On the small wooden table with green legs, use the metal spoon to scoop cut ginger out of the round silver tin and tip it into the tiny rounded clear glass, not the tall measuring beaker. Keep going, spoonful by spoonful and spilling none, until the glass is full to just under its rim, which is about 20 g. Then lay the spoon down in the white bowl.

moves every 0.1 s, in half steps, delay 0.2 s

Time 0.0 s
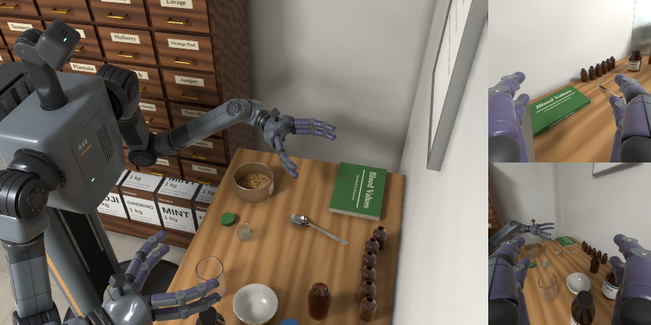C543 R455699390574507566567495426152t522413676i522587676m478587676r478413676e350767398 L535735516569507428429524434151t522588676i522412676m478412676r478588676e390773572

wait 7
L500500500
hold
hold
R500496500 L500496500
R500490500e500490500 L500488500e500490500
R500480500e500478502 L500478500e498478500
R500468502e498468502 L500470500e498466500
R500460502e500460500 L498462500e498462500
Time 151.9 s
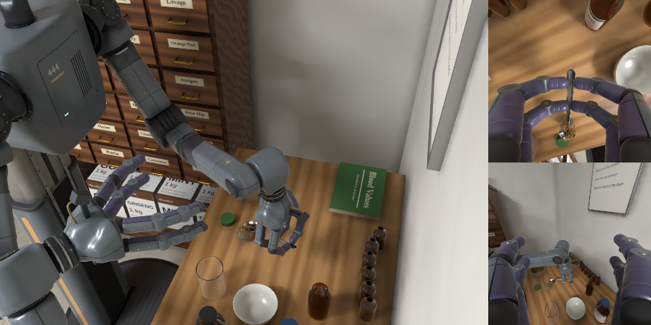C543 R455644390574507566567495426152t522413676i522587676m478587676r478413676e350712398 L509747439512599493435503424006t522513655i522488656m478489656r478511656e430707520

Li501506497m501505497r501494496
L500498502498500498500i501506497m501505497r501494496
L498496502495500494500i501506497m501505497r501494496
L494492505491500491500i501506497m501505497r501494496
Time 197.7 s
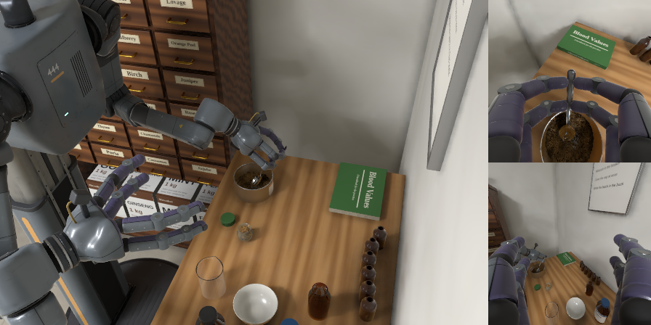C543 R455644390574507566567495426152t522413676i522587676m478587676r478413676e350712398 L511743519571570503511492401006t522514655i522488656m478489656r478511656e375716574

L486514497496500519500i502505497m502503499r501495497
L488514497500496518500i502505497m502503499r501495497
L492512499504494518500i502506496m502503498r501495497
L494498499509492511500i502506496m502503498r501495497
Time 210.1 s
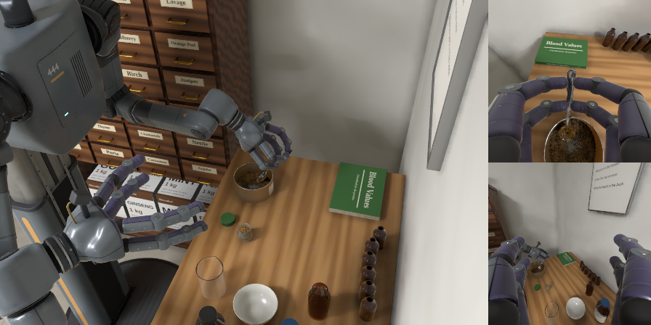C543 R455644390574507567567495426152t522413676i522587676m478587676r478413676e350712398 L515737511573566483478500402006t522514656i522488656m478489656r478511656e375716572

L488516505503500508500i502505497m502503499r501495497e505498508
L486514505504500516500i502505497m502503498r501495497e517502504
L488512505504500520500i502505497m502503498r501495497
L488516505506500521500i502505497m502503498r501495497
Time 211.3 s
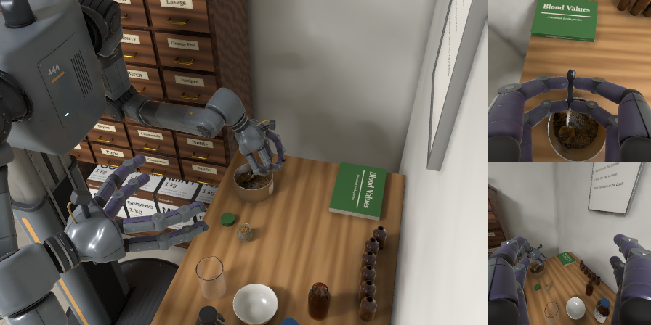C543 R456644390574507566567495426152t522413676i522587676m478587676r478413676e350712398 L508747514555583491479503402006t522514655i522488656m478489656r478511656e382718571

L480464504493500475500i502505497m502503498r501495497
L484468504494500479500i502505497m502503498r501495497
L492474501497500486500i502505497m502503499r501495497
L500480496i502505497m502503499r502495497
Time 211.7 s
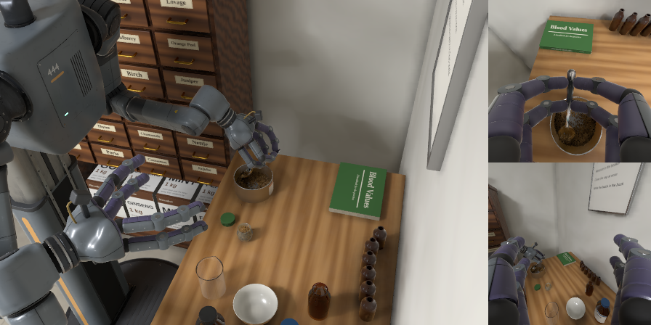C543 R455644390574507567567495426152t522413676i522587676m478587676r478413676e350712398 L504738514568573489481503402006t522514656i522488656m478488656r478511656e372715575

L505486491i502505497m502503499r502495498
L509486491500500502500i502505497m502503498r502495497
L507488493501500506500i502505497m502503498r502495497
L509492493503500512500i502505497m502503498r502495497
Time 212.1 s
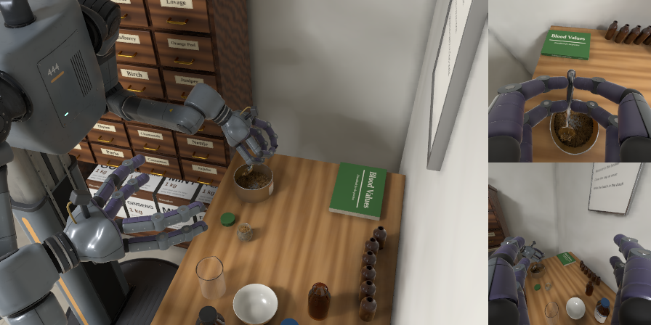C543 R455644390574507566567495426152t522413676i522587676m478587676r478413676e350712398 L505733513571570488481503402006t522514656i522488656m478488656r478511656e369714575

L515498490506500519500i502505497m502504498r502495497e560518480
L523506488507502525500i502505497m502504498r502495497e580520472
L527510487507502531500i502505497m502504498r502495497e592520458
L529510487508500535500i502505497m502504498r502495497e599516450
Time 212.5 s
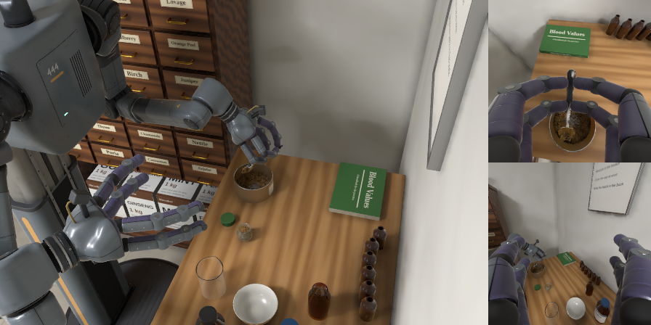C543 R455644390574507566567495426152t522413676i522587676m478587676r478413676e350712398 L507732512563577491481504402006t522514656i522488656m478488656r478511656e378717572

L527510485508500537500i502505497m502504498r502495497
L526514479508502537500i502505497m502504498r502495497
L527520469510504535500i502505497m502504498r502495497
L533522450509512529500i502505497m502504498r502495497
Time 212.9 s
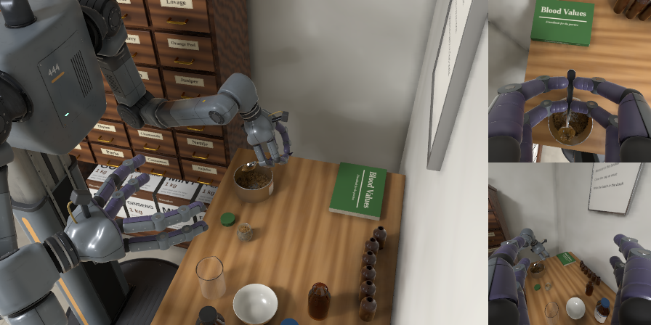C543 R456644390574507566567495426152t522413676i522587676m478587676r478413676e350712398 L513736509541591495479504402006t522514656i522488656m478488656r478511656e398720562

L539520428506522519500i502505497m502504498r502495497
L539518410505528512500i502505497m502504498r502495497
L534516402505530510500i502505497m502504498r502495497
L524516397505532508500i502505497m502504498r502495497e558472456
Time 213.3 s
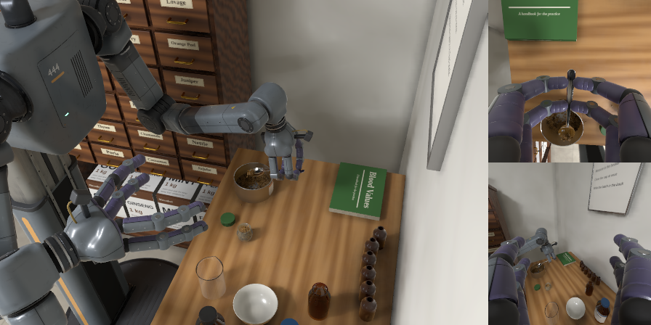C543 R456644390574507566567495426152t522413676i522587676m478587676r478413676e350712398 L520741496522598498467505406006t522514656i522488656m478488656r478511656e417717549

L511518396505532506500i502505497m502504498r502495497e550472457
L499518398503530506500i502505497m502504498r502495497
L483514397503530506500i502505497m502504498r502495497
L469512399502528504500i502505497m502504498r502495497
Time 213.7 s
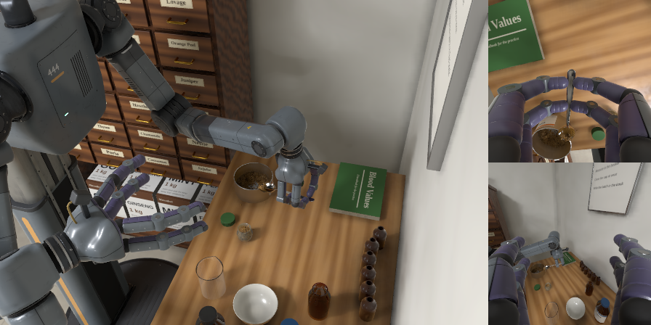C543 R455644390574507566567495426152t522413676i522587676m478587676r478413676e350712398 L524745473515599498445507417006t522514656i522488656m478488656r478511656e431711538

L460512402502526502500i502505497m502504498r502495497
L454510404500524500500i502505497m502504498r502495497
L447506411500522498500i502505497m502504498r502495497e493494469
L444504425500518498500i502505497m502504498r502495497
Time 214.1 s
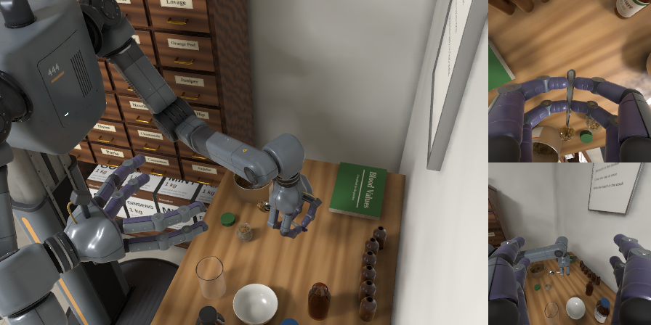C543 R455644390574507566567495426152t522413676i522587676m478587676r478413676e350712398 L517748451511599499429507430006t522514656i522488656m478488656r478511656e434707527

L448502441498514498500i502505497m502504498r502495497
L459502458498510500500i502505497m502504498r502495497
L473500475498506500500i502505497m502504498r502495497
L484498486i502505497m502504498r502495497
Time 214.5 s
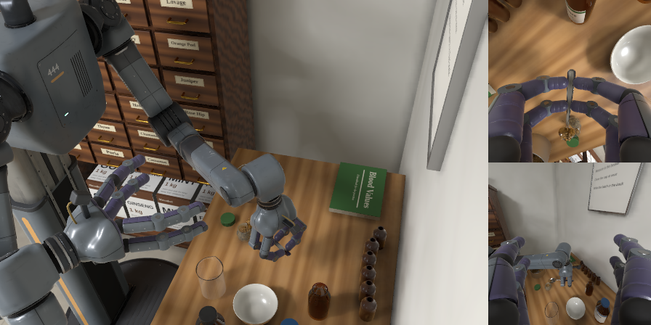C543 R455644390574507566567495426152t522413676i522587676m478587676r478413676e350712398 L505749436512599497421508440006t522514656i522488656m478488656r478511656e432706520

Li502505497m502504498r502495497
L500500500i502505497m502504498r502495497
Li502505497m502504498r502495497
Li502505497m502504498r502495497
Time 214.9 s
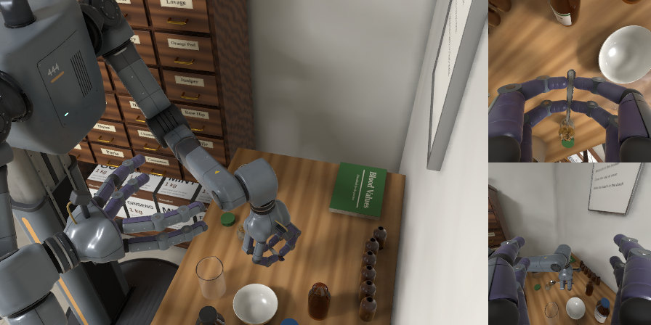C543 R455644390574507566567495426152t522413676i522587676m478587676r478413676e350712398 L502749433512599496420508441006t522514656i522488656m478488656r478511656e430706519

L500498502498500500500i502505497m502504498r502495497
L498496502496500498500i502505497m502504498r502495497
L498492504492502497500i502505497m502504498r502495497
L497488506483502494500i502505497m502504498r502495497
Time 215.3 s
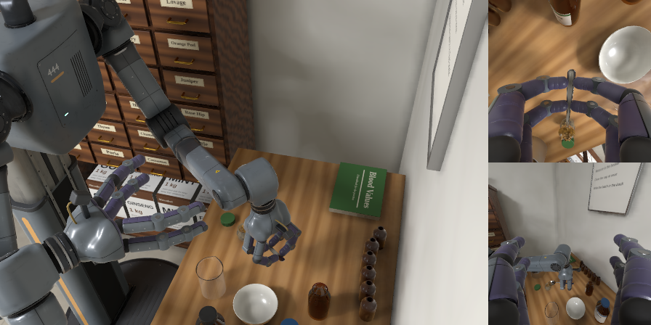C543 R455644390574507566567495426152t522413676i522587676m478587676r478413676e350712398 L503749433512599495420507441006t522514656i522488656m478488656r478511656e430707519

L493484511477500490500i502505497m502504498r502495497
L490478515473502489500i502505497m502504498r502495497
L488474517471502487500i502505497m502504498r502495497
L488472519470502483500i502505497m502504498r502495497
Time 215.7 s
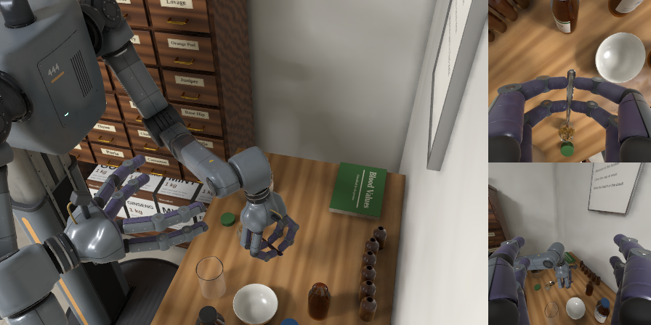C543 R456644390574507567567495426152t522413676i522587676m478587676r478413676e350712398 L502746434518597481419504441006t522514656i522488656m478488656r478511656e426711525

L486472522470500483500i502505497m502504498r502495497
L486472522472500483500i502505497m502504498r502495497e451520567
L486472522474500483500i502505497m502504498r502495497
L486476522474500485500i502505497m502504498r502495497
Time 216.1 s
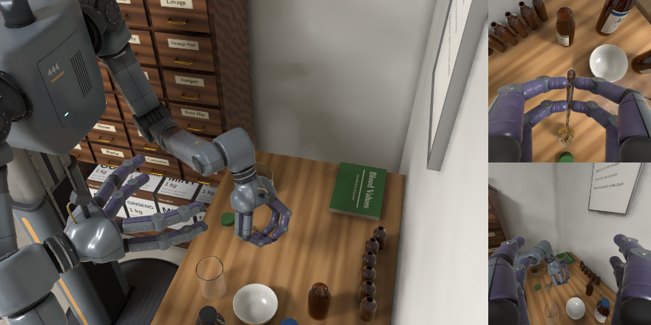C543 R455644390574507567567495426152t522413676i522587676m478587676r478413676e350712398 L500740437528588462419500441006t522514656i522488656m478488656r478511656e415717539

L486480522476500486500i502505497m502504498r502495497
L486482520480500486500i502505497m502504498r502495497
L488482517480500486500i502505497m502504498r502495497
L488484519480500486500i502505497m502504498r502495497
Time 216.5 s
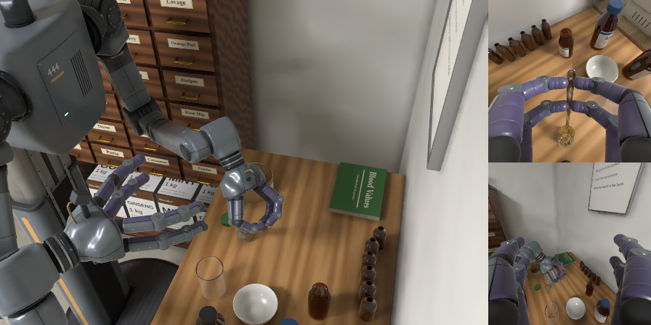C543 R455644390574507567567495426152t522413676i522587676m478587676r478413676e350712398 L497734441538575446419499441006t522514656i522488656m478488656r478511656e404720552

L486486522480500486500i502505497m502504498r502495497
L486486524478500486500i502505497m502504498r502495497
L484486524476500486500i502505497m502504498r502495497
L483488526476500484500i502505497m502504498r502495497
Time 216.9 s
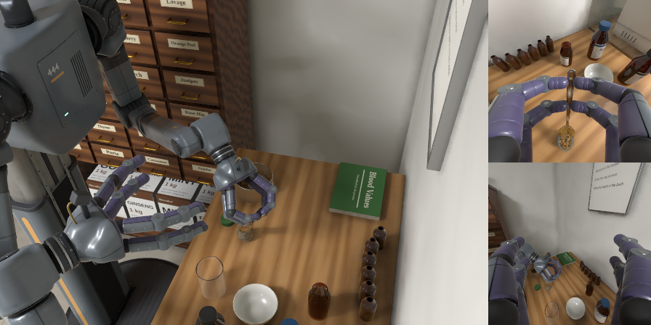C543 R455644390574507567567495426152t522413676i522587676m478587676r478413676e350712398 L494729446546560435419499442006t522514656i522488656m478488656r478511656e393720562

L481490528476500484500i502505497m502504498r502495497
L481490528476500484500i502505497m502504498r502495497
L483492528476500484500i502505497m502504498r502495497
L483494528478500484500i502505497m502504498r502495497
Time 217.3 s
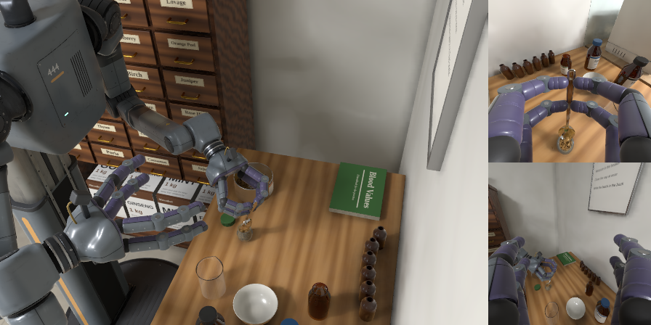C543 R455644390574507567567495426152t522413676i522587676m478587676r478413676e350712398 L490726451552542426419497442006t522514656i522488656m478488656r478511656e381717573

L488496521483500490500i502505497m502504498r502495497
L493500509491500495500i502505497m502504498r502495497
L500498502i502505497m502504498r502495497
L500496498i502505497m502504498r502495497
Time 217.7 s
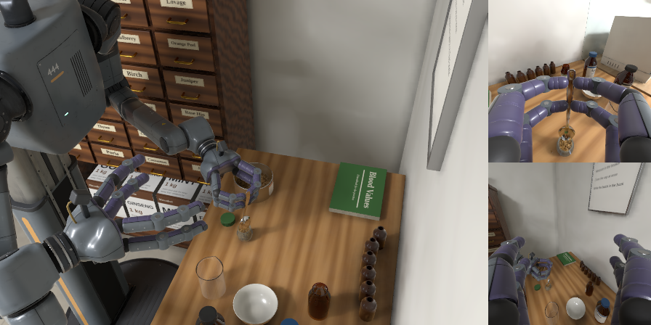C543 R455644390574507567567495426152t522413676i522587676m478587676r478413676e350712398 L487724456555527421418497443006t522514656i522488656m478488656r478511656e374712582

L500494500i502505497m502504498r502495497
L498492502i502505497m502504498r502495497
L502492498502500502500i502505497m502504498r502495497
L507496489509500505500i502505497m502504498r502495497
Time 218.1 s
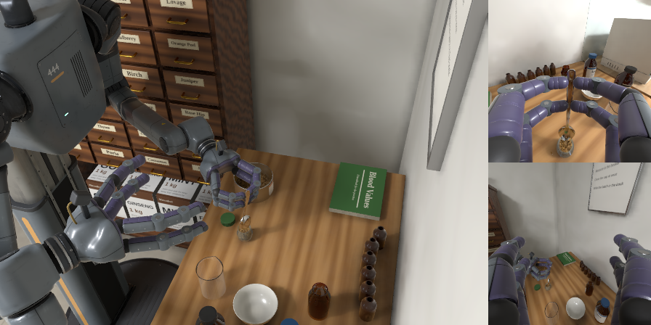C543 R455644390574507566567495426152t522413676i522587676m478587676r478413676e350712398 L487723456555526421418497442006t522514656i522488656m478488656r478511656e373712582

L514500480517500510500i502505497m502504498r502495497
L519504470524500516500i502505497m502504498r502495497e549526453
L522508464528500519500i502505497m502504498r502495497
L525512465532500521500i502505497m502504498r502495497
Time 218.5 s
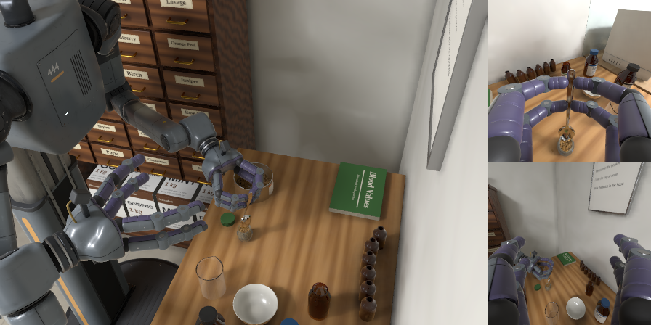C543 R455644390574507566567495426152t522413676i522587676m478587676r478413676e350712398 L489723454554534423418497442006t522514656i522488656m478488656r478511656e376714578

L523514465533500523500i502505497m502504498r502495497
L523514467532500521500i502505497m502504498r502495497
L521514470532500521500i502505497m502504498r502495497
L517516472533500523500i502505497m502504498r502495497
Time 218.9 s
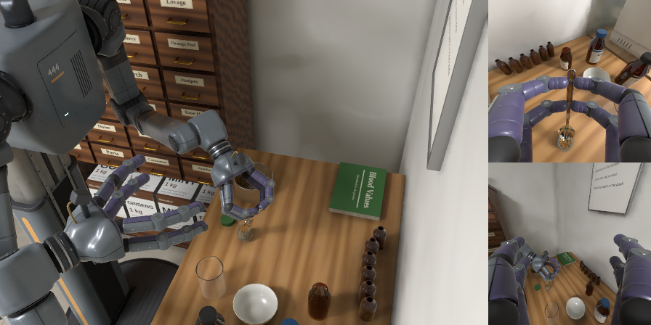C543 R455644390574507566567495426152t522413676i522587676m478587676r478413676e350712398 L494727446546560435419498442006t522514656i522488656m478488656r478511656e391720565

L517518472532500521500i502505497m502504498r502495497
L517520472532500521500i502505497m502504498r502495497
L517522474532500521500i502505497m502504498r502495497
L516524476532500521500i502505497m502504498r502495497
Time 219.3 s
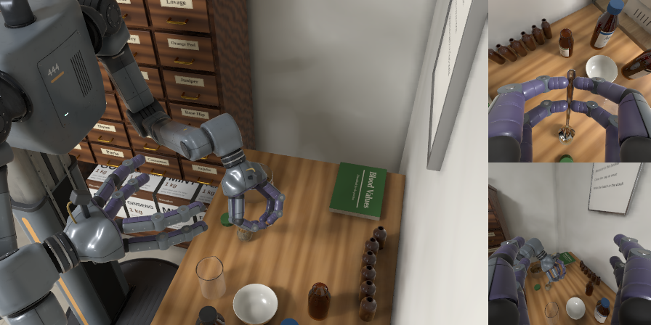C543 R455644390574507566567495426152t522413676i522587676m478587676r478413676e350712398 L498732440535581452419500441006t522514656i522488656m478488656r478511656e408720549

L517528488530500521500i502505497m502504498r502495497
L521528508530496521500i502505497m502504498r502495497
L526524538526490519500i502505497m502504498r502495497
L531516571518484514500i502505497m502504498r502495497e525490507
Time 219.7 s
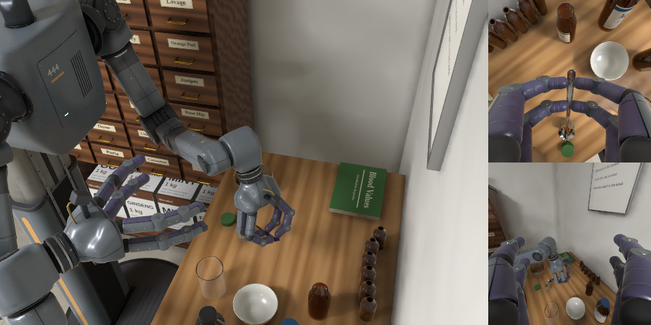C543 R455644390574507566567495426152t522413676i522587676m478587676r478413676e350712398 L501738437521594473419501441006t522514656i522488656m478488656r478511656e421715533

L536510595509480507500i502505497m502504498r502495497
L539502605500476500500i502505497m502504498r502495497
L537494605496474496500i502505497m502504498r502495497
L535488601493472493500i502505497m502504498r502495497
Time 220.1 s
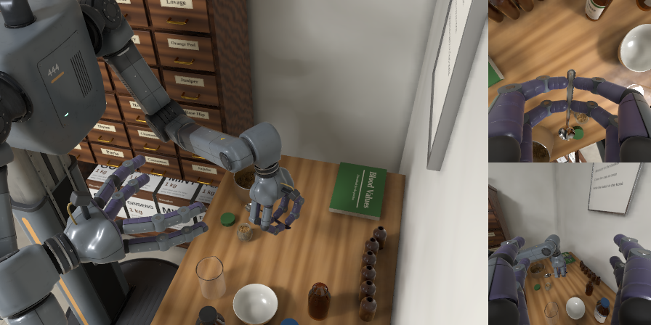C543 R456644390574507566567495426152t522413676i522587676m478587676r478413676e350712398 L508742453515598486427501431006t522514656i522488656m478488656r478511656e427712533

L530484597491472487500i502505497m502504498r502495497e466516560
L524480592488472481500i502505497m502504498r502495497e454518565
L515476589486474477500i502505497m502504498r502495497e444518562
L511476585485476475500i502505497m502504498r502495497
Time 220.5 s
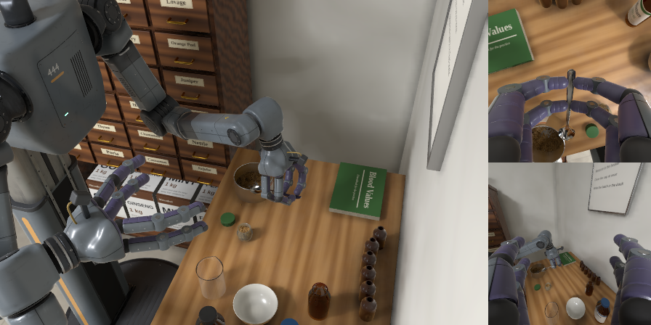C543 R455644390574507567567495426152t522413676i522587676m478587676r478413676e350712398 L516739476526595483444501417006t522514656i522488656m478488656r478511656e421716545

L506476580487476475500i502505497m502504498r502495497
L502478574487478473500i502505497m502504498r502495497
L496480563489480475500i502505497m502504498r502495497
L493484549492484477500i502505497m502504498r502495497
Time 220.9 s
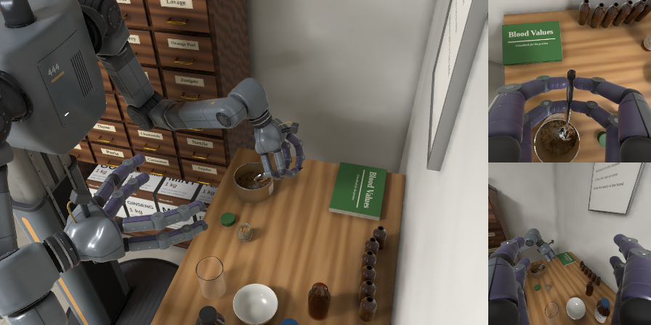C543 R455644390574507567567495426152t522413676i522587676m478587676r478413676e350712398 L519733494546586479460499408006t522514656i522488656m478488656r478511656e407719558

L496488535494488483500i502505497m502504498r502495497
L496494521497492490500i502505497m502504498r502495497e472496517
L499498508499496494500i502505497m502504498r502495497
Li502505497m502504498r502495497
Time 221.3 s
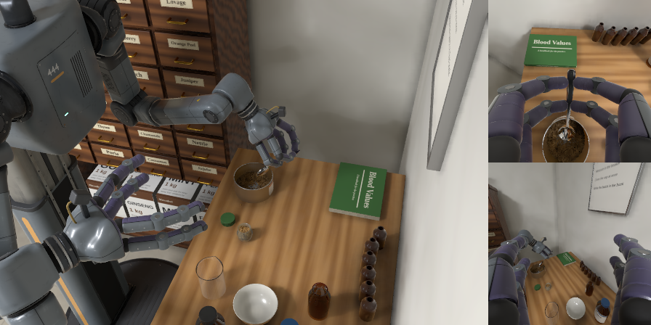C543 R455644390574507567567495426152t522413676i522587676m478587676r478413676e350712398 L518729504560577480470498405006t522514656i522488656m478488656r478511656e392720565

L500500500i502505498m502504498r502495497
Li502505498m502504498r502495497
Li502505498m502504498r502495497
Li502505497m502504498r502495497
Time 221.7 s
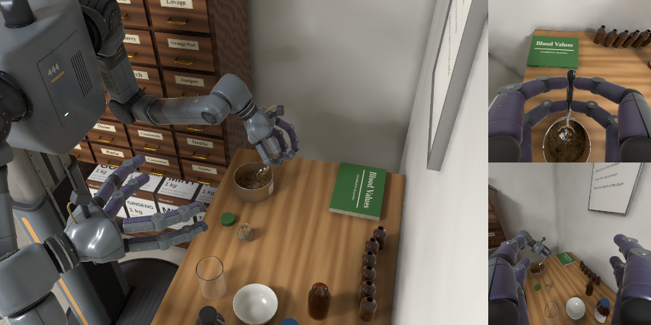C543 R455644390574507566567495426152t522413676i522587676m478587676r478413676e350712398 L518729504562576480471499404006t522514656i522488656m478488656r478511656e390719566

Li502505497m502504498r502495497
Li502505497m502504498r502495497
Li502505497m502504498r502495497
Li502505497m502504498r502495497
Li502505497m502504498r502495497
Li502505497m502504498r502495497
Li502505497m502504498r502495497
Li502505497m502504498r502495497
Li502505497m502504498r502495497
Li502505497m502504498r502495497
Li502505497m502504498r502495497
Li502505497m502504498r502495497
Li502505497m502504498r502495497
L498502500i502505497m502504498r502495497
L496504500500500496500i502505497m502504498r502495497
L494508503499498492500i502505497m502504498r502495497
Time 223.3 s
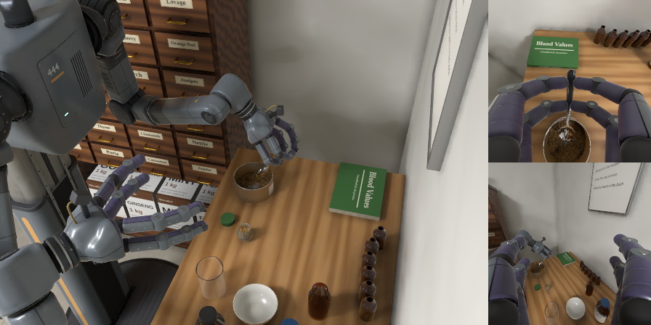C543 R455644390574507566567495426152t522413676i522587676m478587676r478413676e350712398 L518729504562576480471499404006t522514656i522489656m478488656r478511656e390719566

L490516505497498486500i502505497m502504498r502495497
L486522503496498482500i502505497m502504498r502495497
L484526504496498482500i502505497m502504498r502495497
L486528503497498486500i502505497m502504498r502495497
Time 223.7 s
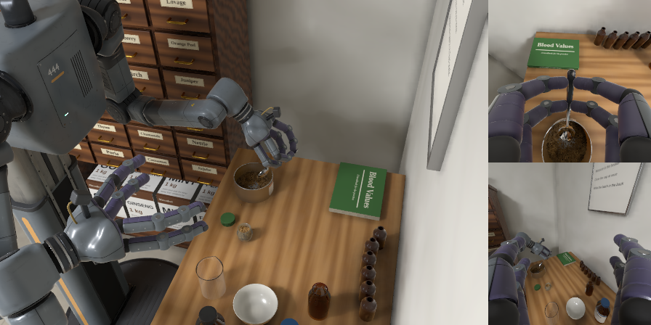C543 R456644390574507567567495426152t522413676i522587676m478587676r478413676e350712398 L517731505565573480472499404006t522514656i522489656m478488656r478511656e385719568

L490528503497498490500i502505497m502504498r502495497
L492524503i502505497m502504498r502495497
L492522503i502505497m502504498r502495497
L490522505i502505497m502504498r502495497e489496511
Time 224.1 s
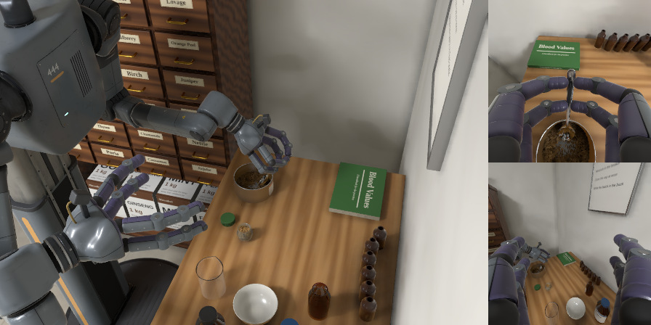C543 R455644390574507567567495426152t522413676i522587676m478587676r478413676e350712398 L514737505574564479473500404006t522514656i522489656m478488656r478511656e374717569

L486518505503500506500i502505497m502504498r502495497e499498512
L486512505503500512500i502505497m502504498r502495497
L486510505506500516500i502505497m502504498r502495497
L486512505506500517500i502505497m502504498r502495497
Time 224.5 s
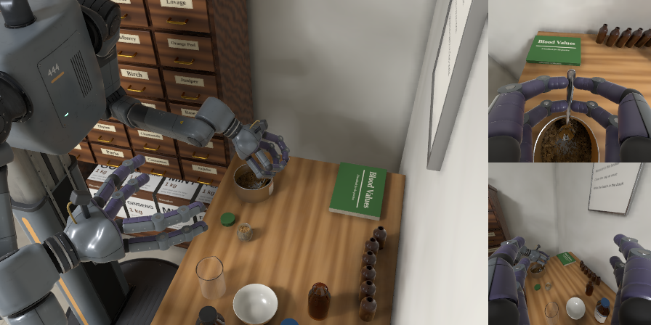C543 R455644390574507567567495426152t522413676i522587676m478587676r478413676e350712398 L512742506573565480473500404006t522514656i522489656m478488656r478511656e372716571

L484512504506500519500i502505497m502504498r502495497
L484512504506500517500i502505497m502504498r502495497
L484512504506500517500i502505497m502504498r502495497
L486514503506500517500i502505497m502504498r502495497
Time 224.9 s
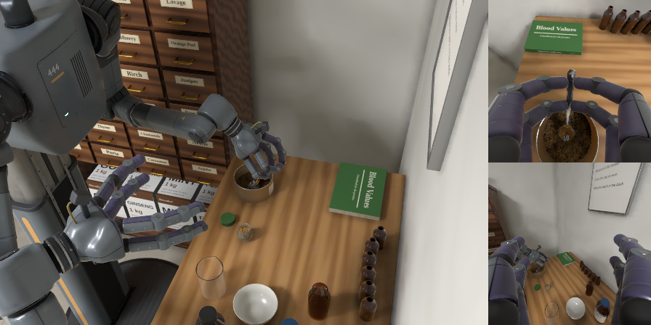C543 R455644390574507566567495426152t522413676i522587676m478587676r478413676e350712398 L509745507565574483473501404006t522514656i522489656m478488656r478511656e375717571

L488516503506500517500i502505497m502504498r502495497
L492508503505500514500i502505497m502504498r502495497
L494488503502500504500i502505497m502504498r502495497e508500503
L492470503497500494500i502505497m502504498r502495497e489494513
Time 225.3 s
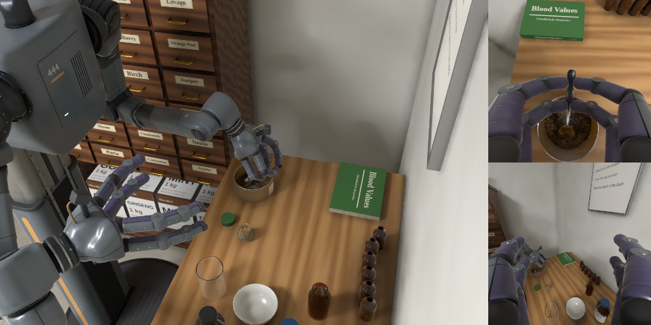C543 R455644390574507566567495426152t522413676i522587676m478587676r478413676e350712398 L506748508556582486473501404006t522514656i522489656m478488656r478511656e378718569

L486462505494500484500i502505497m502504498r502495497e466488518
L483460506494500479500i502505497m502504498r502495497e448484521
L483462506494500477500i502505497m502504498r502495497e446482522
L486468503494500481500i502505497m502504498r502495497e456484519
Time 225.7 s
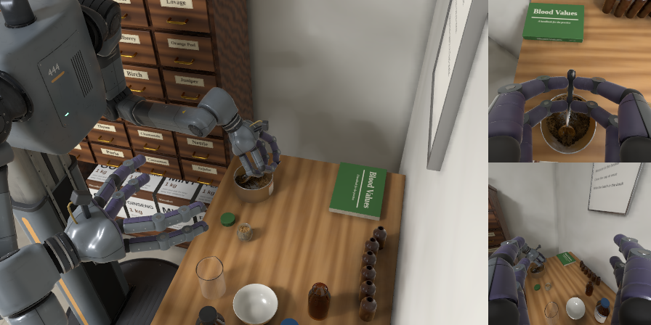C543 R456644390574507567567495426152t522413676i522587676m478587676r478413676e350712398 L504743509558580485473501404006t522514656i522489656m478489656r478511656e376717571

L496476500495500488500i502505497m502504498r502495497e477490508
L504482500i502505497m502504498r502495497e498498500
L508484499i502505497m502504498r502495497e512504497
L510488497502500504500i502505497m502504498r502495497e523510494
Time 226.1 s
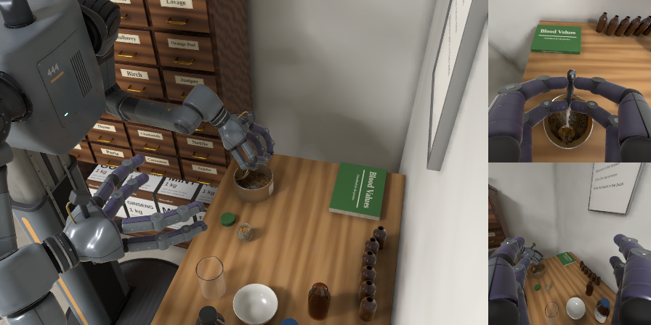C543 R455644390574507567567495426152t522413676i522587676m478587676r478413676e350712398 L501736510568572482473501404006t522514656i522489656m478489656r478511656e367714574

L514490495503500510500i502505497m502504498r502495497e539514486
L519496492506500516500i502505497m502504498r502495497e558518478
L527502491508500523500i502505497m502504498r502495497e579522468
L531506489511500529500i502505497m502504498r502495497e596522456
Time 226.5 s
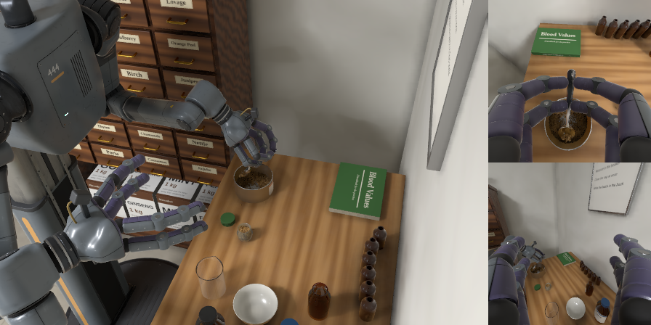C543 R455644390574507566567495426152t522413676i522587676m478587676r478413676e350712398 L503733509566573482473501404006t522514656i522489656m478489656r478511656e372715573

L533508489512500535500i502505497m502504498r502495497e605516449
L531512489512500537500i502505497m502504498r502495497e605510447
L529512489512500537500i502505497m502504498r502495497e599502448
L528514479511504533500i502505497m502504498r502495497e593494450
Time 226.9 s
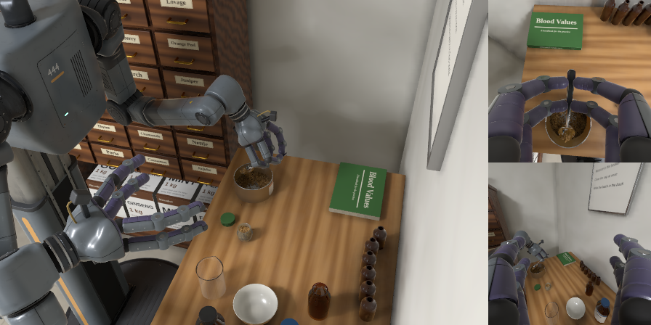C543 R455644390574507566567495426152t522413676i522587676m478587676r478413676e350712398 L508734507553584488473503404006t522514656i522489656m478489656r478511656e391720564

L535516454509512525500i502505497m502504498r502495497e588488453
L541520427506522517500i502505497m502504498r502495497
L539516410505528512500i502505497m502504498r502495497
L532514400505532508500i502505497m502504498r502495497
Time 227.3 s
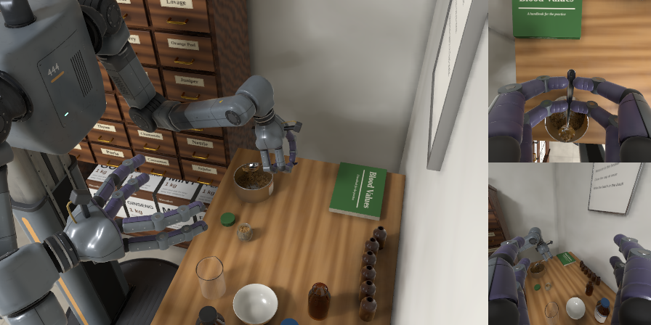C543 R455644390574507566567495426152t522413676i522587676m478587676r478413676e350712398 L515739501527596495468504405006t522514656i522489656m478489656r478511656e412719553

L522514397503532506500i502505497m502504498r502495497
L509514394503530506500i502505497m502504498r502495497
L495514394502530504500i502505497m502504498r502495497
L481514393502528504500i502505497m502504498r502495497e524480455
